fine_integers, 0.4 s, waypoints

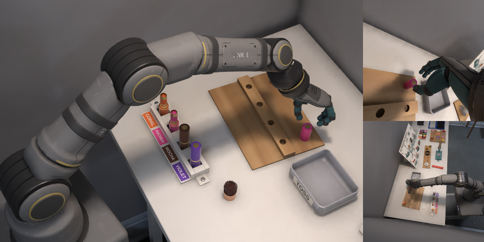R 636 -114 78, 0 0 -100, 67 -74 0, 31, tips 13 18 104, 20 61 105, 6 61 106. Base. Camera -61 -569 1107, 36 48 -80, 80 -60 1
63571,-11401,7763,-29296,-11216,-10,3066,1281,1778,10428,2029,6098,10515,577,6110,10559,0,0,0

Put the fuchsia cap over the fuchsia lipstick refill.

63644,-11368,4750,-29341,-11221,-33,3086,1307,1846,10474,2031,6000,10513,576,5913,10507,13,-2,0
